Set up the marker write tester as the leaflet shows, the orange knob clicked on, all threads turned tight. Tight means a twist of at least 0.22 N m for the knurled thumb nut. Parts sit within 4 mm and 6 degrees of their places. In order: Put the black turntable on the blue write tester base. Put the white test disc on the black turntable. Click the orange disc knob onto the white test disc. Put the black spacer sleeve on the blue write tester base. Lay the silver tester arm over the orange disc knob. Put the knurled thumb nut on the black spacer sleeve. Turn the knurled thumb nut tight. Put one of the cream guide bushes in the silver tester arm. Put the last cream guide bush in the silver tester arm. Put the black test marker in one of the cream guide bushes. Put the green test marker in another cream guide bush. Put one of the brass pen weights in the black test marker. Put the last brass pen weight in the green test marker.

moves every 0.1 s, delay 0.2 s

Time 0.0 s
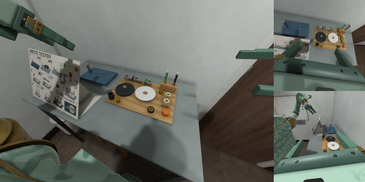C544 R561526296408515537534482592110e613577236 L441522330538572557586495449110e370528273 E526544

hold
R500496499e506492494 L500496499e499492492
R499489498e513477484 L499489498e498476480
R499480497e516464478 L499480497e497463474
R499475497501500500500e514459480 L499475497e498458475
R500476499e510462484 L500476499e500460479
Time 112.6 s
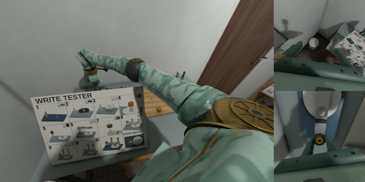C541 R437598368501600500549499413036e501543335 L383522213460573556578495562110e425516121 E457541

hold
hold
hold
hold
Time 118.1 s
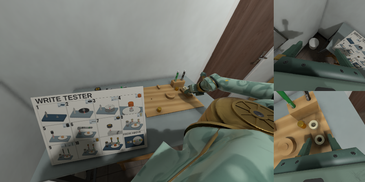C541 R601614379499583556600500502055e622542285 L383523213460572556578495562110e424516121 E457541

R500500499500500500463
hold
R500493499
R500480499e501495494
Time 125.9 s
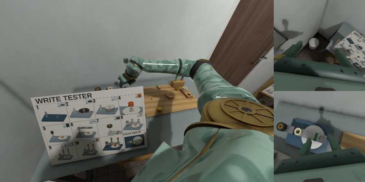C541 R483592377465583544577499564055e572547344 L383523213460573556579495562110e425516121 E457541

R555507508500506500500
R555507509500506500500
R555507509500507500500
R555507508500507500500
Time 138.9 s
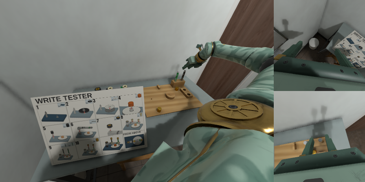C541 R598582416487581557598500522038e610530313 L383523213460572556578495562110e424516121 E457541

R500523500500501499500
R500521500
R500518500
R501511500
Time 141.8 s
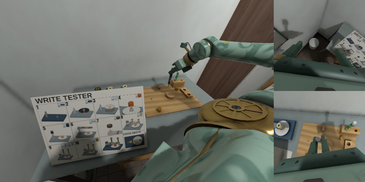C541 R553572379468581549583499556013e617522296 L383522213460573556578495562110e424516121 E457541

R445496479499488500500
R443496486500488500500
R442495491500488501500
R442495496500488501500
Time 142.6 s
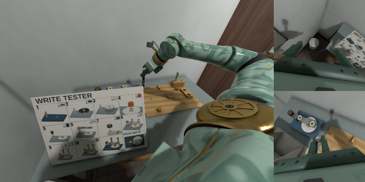C541 R507568368453581535560500580013e603534323 L383523213460572556578495562110e424516121 E457541

R442494501501490501500
R443494500501490500500
R446495500500490500500
R456496500500491501500
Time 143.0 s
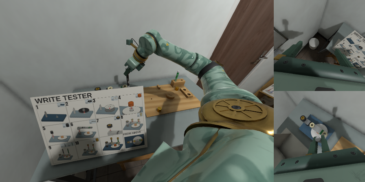C541 R486567368449581528548500588013e580547340 L383522213460573556578495562110e424516121 E457541

R469497500501494501500
R484499500501497501500
hold
R501500500500500500500
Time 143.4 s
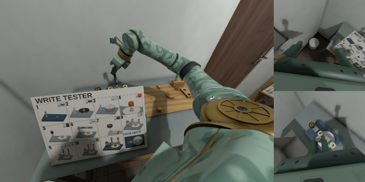C541 R466565368445581522536500593013e562550346 L383522213460573556578495562110e425516121 E457541

hold
hold
R487500505
R475501509
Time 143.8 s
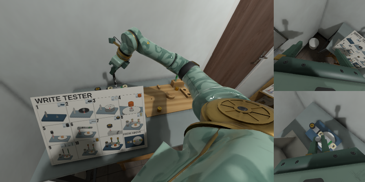C541 R466565368445581522536500593013e561550347 L383522213460573556578495562110e424516121 E457541

R471506510500500499500
R476510509
R486516505500500500500
R496519502
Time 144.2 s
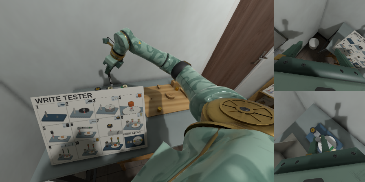C541 R458566371446581521536500593013e553550348 L383522213460573556578495562110e425516121 E457541

R500520500
R501518500
R500519500
R500522500
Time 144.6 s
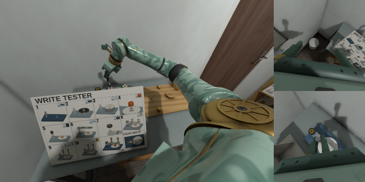C541 R454574373446582521536500593013e550554347 L383522213460573556578495562110e424516121 E457541

R500523500
R501522500
R501514500
hold
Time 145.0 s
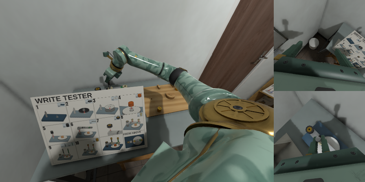C541 R454584373446582521536500593013e551558346 L383522213460573556578495562110e425516121 E457541

R500500499
hold
R500499499500500500518
hold
hold
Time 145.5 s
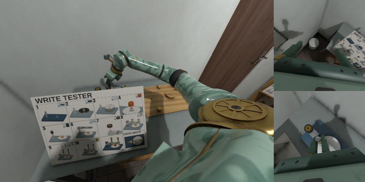C541 R455586373446582521536500593013e552560346 L383522213460573556578495562110e425516121 E457541

hold
R500498500
R500486500
R501473500500500500506
R504463501500501500500
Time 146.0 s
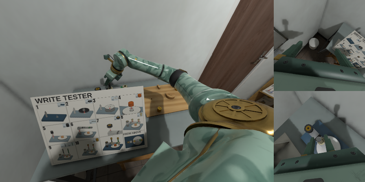C541 R455586373446581521536500593031e552560346 L383522213460573556578495562110e425516121 E457541

R511462503500503500500
R528476510500509500500
R546493516500514500500
R557503519500517500500
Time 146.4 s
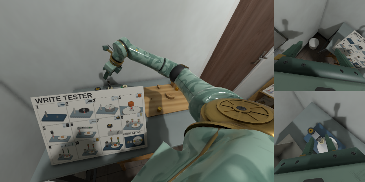C541 R456573373446581522538500593037e552553347 L383522213460573556578495562110e425516121 E457541

R559504520500518500500
R558505520500518500500
R558506519500518500500
R558505519500518500500
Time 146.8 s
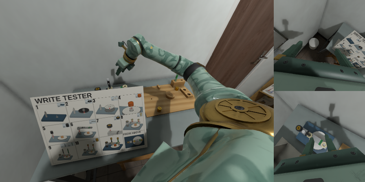C541 R477572381452581534558500582037e569551344 L383522213460572556579495562110e424516121 E457541

R558505519500518500500
R558505519499518500500
R558505518499518500500
R559505518500517499500
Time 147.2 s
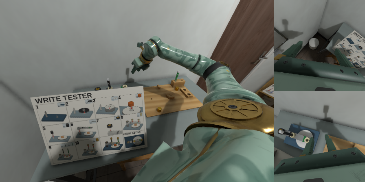C541 R499573388461581544575500566037e587546336 L383522213460572556579495562110e424516121 E457541

R559506518500517499500
R559505518500518500500
R559505518500518500500
R559505518500518500500
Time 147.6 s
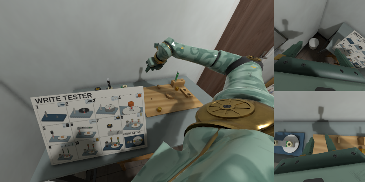C541 R526576396475581553590500543037e600537327 L383522213460572556579495562110e424516121 E457541

R559505518500518500500
R558505517500518500500
R559505517500518499500
R558505517500518499500
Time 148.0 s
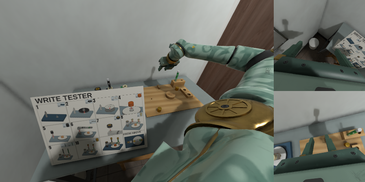C541 R551578404489581558598501518037e606529319 L383522213460572556579495562110e424516121 E457541

R555505516500517500500
R546503513500514500500
R534503509500510499500e501503500
R518501505500505499500
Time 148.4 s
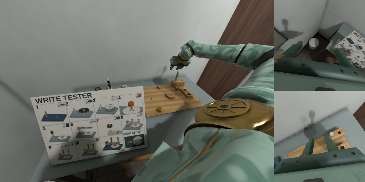C541 R575580411504581559600501492037e608526316 L383522213460572556578495562110e424516121 E457541

hold
hold
hold
hold
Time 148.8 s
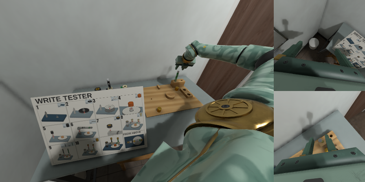C541 R584581413510581558599500483037e608528316 L383523213460572556578495562110e424516121 E457541

R500508500
R500517500
R500523501500501500500
R500523501
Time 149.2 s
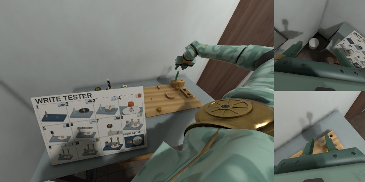C541 R584582413510581558599500483037e608528316 L383523213460572556578495562110e424516121 E457541

R499522501
R499518500
R500510500
hold
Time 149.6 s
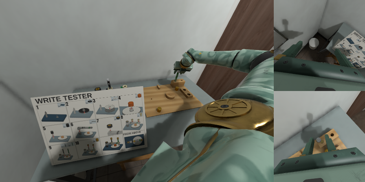C541 R584592413510581558598500482037e607530318 L383523213460573556578495562110e424516121 E457541

hold
hold
R499499500500500500485
R499499500500500500474
hold
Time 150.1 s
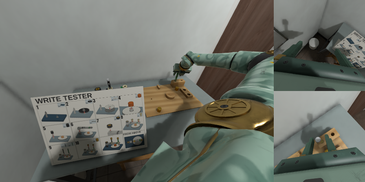C541 R584595414510581558598500482037e606530318 L383523213460572556578495562110e424516121 E457541

R499497500501500501496
R499486500
R499472500
R499463500500499500500
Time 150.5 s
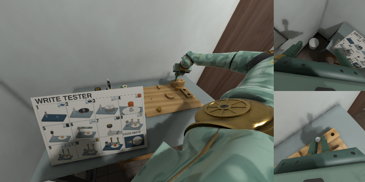C541 R584594414511581558598500482014e606530318 L383523213460572556578495562110e424516121 E457541

R496461498
R481467492500494500500
R464475484500489500500e503497495
R451484478500486500500
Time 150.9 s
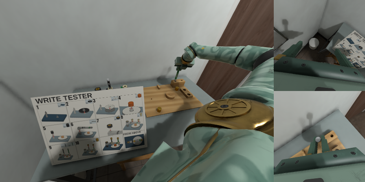C541 R584583414510581558599500483014e608527316 L383523213460572556578495562110e424516121 E457541

R446490476500484500500
R444494475500483500500
R445495476500483501500
R444494475499484501500
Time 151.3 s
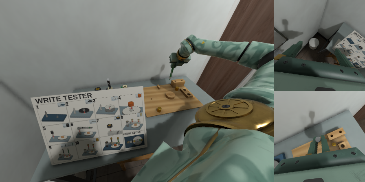C541 R565573406500581559600499501014e608526315 L383522213460573556578495562110e424516121 E457541

R444494475499484500500
R444494474500483500500
R444494475500483500500
R444494474500483501500
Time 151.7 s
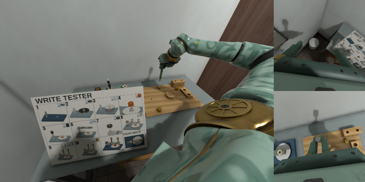C541 R545571397487581558598500522014e606528319 L383522213460573556578495562110e424516121 E457541

R445494474500484501500
R445493475500484500500
R445493475500484500500e465530528
R445493475500484500500
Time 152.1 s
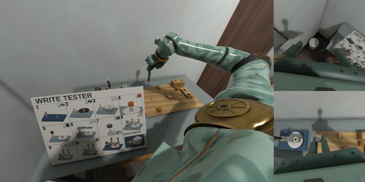C541 R519569385472581552588500547014e599537327 L383522213460573556578495562110e424516121 E457541

R448493475500484500500
R458495479500487500500
R469496485500490501500
R483498492
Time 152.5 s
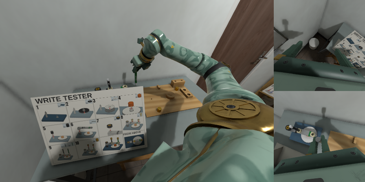C541 R496566375462581544575500566014e583548339 L383523213460573556578495562110e424516121 E457541

hold
hold
hold
hold
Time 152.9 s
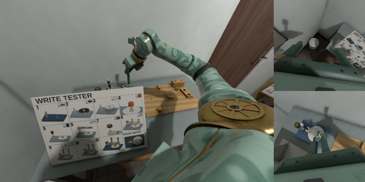C541 R487565371457581541569500572014e576550342 L383523213460573556578495562110e424516121 E457541

R491500509500500499500
R482502518
R479506520500500499500
R483511516
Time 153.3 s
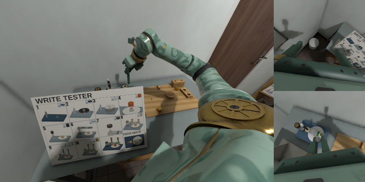C541 R486565372458581541569500572014e575551342 L383523213460572556578495562110e424516121 E457541

R491516509
R497520503
R501520501
R501518500
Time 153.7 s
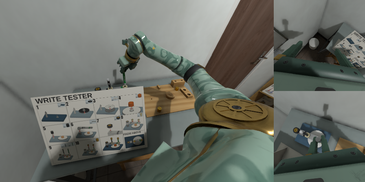C541 R480570379458582540569499572014e568553344 L383523213460573556578495562110e425516121 E457541

R500518500
R500523499
R500524500
R501522500
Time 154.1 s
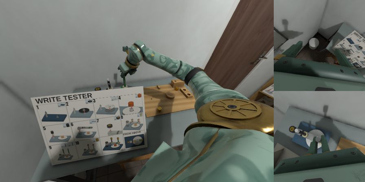C541 R479578379458581541569499572014e569557343 L383523213460573556578495562110e424516121 E457541

R501513500
hold
R500500499
hold
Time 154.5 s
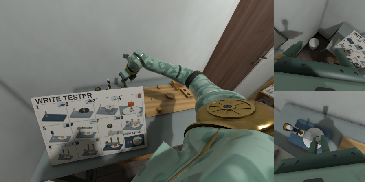C541 R480586379458581541569499572014e570560342 L383523213460573556578495562110e424516121 E457541

R500500500500500500517
hold
hold
hold
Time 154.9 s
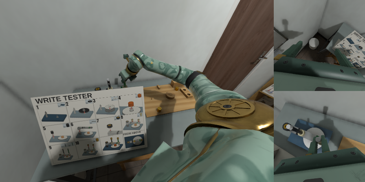C541 R480587379458581541569499572025e571560342 L383523213460573556578495562110e424516121 E457541

R500497500
R500486500
R501474499500500500519
R503465498
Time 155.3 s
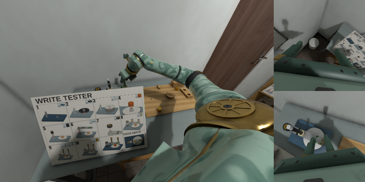C541 R479586379458581541569499572031e570560342 L383523213460573556578495562110e424516121 E457541

R507466496
R520486488499498499500
R534510480499496499500
R543525475499496499500
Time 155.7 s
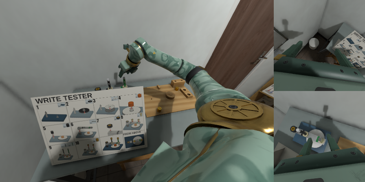C541 R481573378458581541569499572050e570555343 L383523213460573556578495562110e425516121 E457541

R544528474499496499500
R542530474499495499500
R541530474498495499500
R542529473498495499500
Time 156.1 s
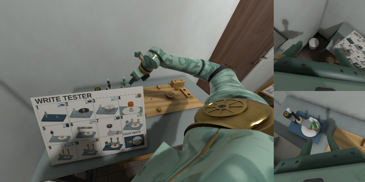C541 R498582368457582537565499576050e589549335 L383522213460572556579495562110e424516121 E457541

R543529473498496499500e525447465
R543529473498496499500e518459467
R542529475498496499500
R542529475499496499500
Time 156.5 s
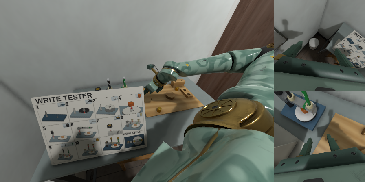C541 R516594357456583533560499580050e604526321 L383522213460572556579495562110e424516121 E457541

R540528476499496499500
R533522480499496499500
R524516485499497499500
R513509492
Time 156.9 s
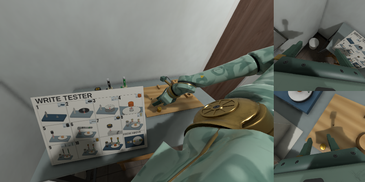C541 R533606347455584530555500583050e609515309 L383522213460572556578495562110e424516121 E457541

hold
hold
R500500499
hold
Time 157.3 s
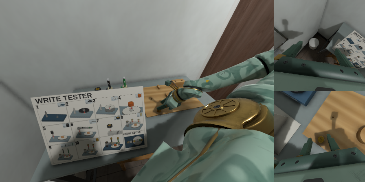C541 R537609344455584529553500585050e610514306 L383522213460572556578495562110e424516121 E457541

hold
R500510502
R500521503
R500526503
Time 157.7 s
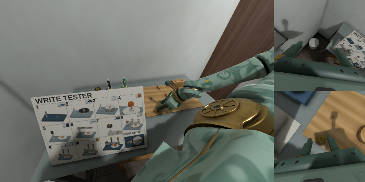C541 R537609344455585529554500584050e610514306 L383522213460572556578495562110e424516121 E457541

R500522501
R500513500
hold
R500500500
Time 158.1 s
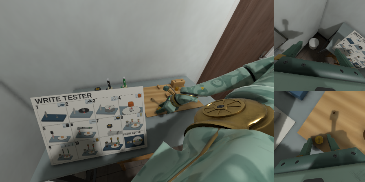C541 R537619344455585528553500585050e611522309 L383522213460573556578495562110e424516121 E457541

hold
R500500499500500500460
R500500499500500500460
R500500500500500500460
R500500500500500500490
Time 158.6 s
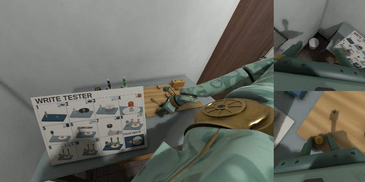C541 R537619345455585529553500584044e611524310 L383522213460573556578495562110e424516121 E457541

R500497500500500500490
R499486500500500500490
R497473501
R490462504500498500500
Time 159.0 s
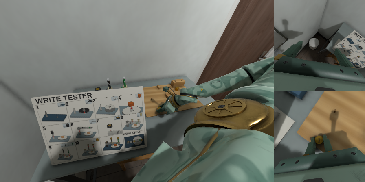C541 R537619345455585528554500584025e611523310 L383522213460573556578495562110e424516121 E457541

R481456507500497500500
R469459511500495500500e484477510
R461466514500494500500
R456471516500493501500
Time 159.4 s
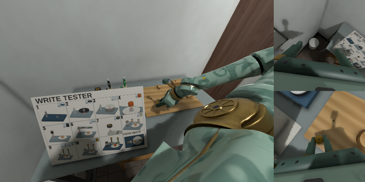C541 R533605346455585528552500585025e608513308 L383522213460572556578495562110e424516121 E457541

R455472517500493501500
R453473517501493501500
R454474516501493501500
R462477515501495501500
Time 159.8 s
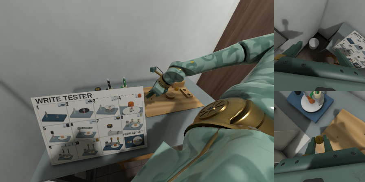C541 R516593353453585523543500590025e603515317 L383523213460572556578495562110e424516121 E457541

R471481513501497501500e479592524
R476484511500497501500e468581521 Le500500500
R469481511500496500500
R461477513501495500500
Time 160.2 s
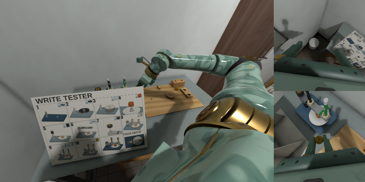C541 R500584359451585519536500593025e597543329 L383522213460573556578495562110e424516121 E457541

R454474515501494500500
R452472516501494500500
R453475516501494500500
R455480516501494500500
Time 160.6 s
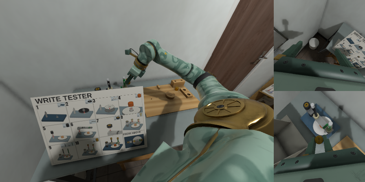C541 R485576364449585514529501596025e576560340 L383523213460573556578495562110e424516121 E457541

R464493513501494501500
R478509508501495501500
R492516504
R499510502
